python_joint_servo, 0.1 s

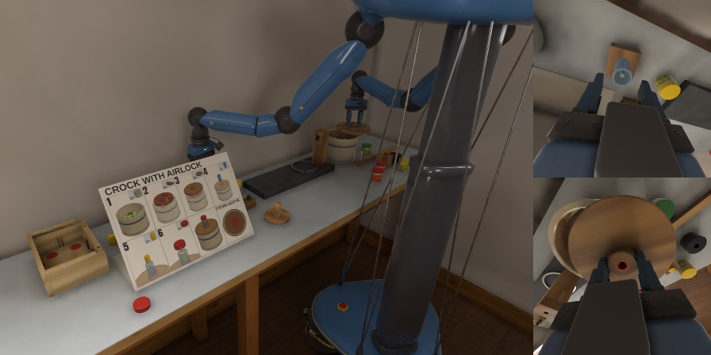R joints -21 35 68 0 -103 21, 600 -17 971, 0 0 -100, 0 -100 0, 47. L joints 74 31 64 0 -95 -31, 234 731 911, 0 0 -100, 67 -74 0, 60. Torso joints 770. Base. Camera -969 665 1487, 88 -14 -45, -15 -99 1
right.servo_j([-0.366, 0.616, 1.182, -0.001, -1.800, 0.367])
right.gripper.move(0.047)
left.servo_j([1.284, 0.541, 1.122, 0.004, -1.660, -0.544])
left.gripper.move(0.060)
torso.move(0.770)
base.move(0.000, 0.000, 0.000)

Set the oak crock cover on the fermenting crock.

right.servo_j([-0.421, 0.676, 1.081, 0.000, -1.756, 0.422])
right.gripper.move(0.037)
left.servo_j([1.285, 0.540, 1.125, 0.005, -1.661, -0.545])
